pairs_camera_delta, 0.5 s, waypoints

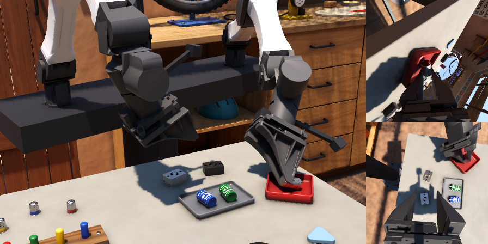R 8 16 877, 41 74 54, 48 33 -81, 48. L 193 107 851, -33 78 -53, 35 -42 -84, 20. Camera 428, -3 -94 -35

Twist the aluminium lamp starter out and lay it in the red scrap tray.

R: position x=+0 y=+0 z=+0 | L: position x=+0 y=+0 z=-1 rotation rx=+0.1 ry=+0.0 rz=+0.0 grip=+15
